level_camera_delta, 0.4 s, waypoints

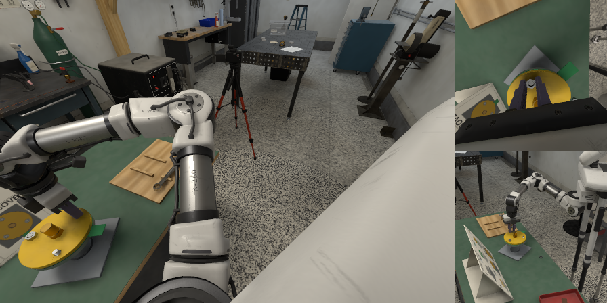R -423 441 229, 0 100 0, 89 0 -46, 19. Base. Camera 574, 0 68 73, 100 0 0

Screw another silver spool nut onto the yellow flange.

R500500499500550500510 B500500500
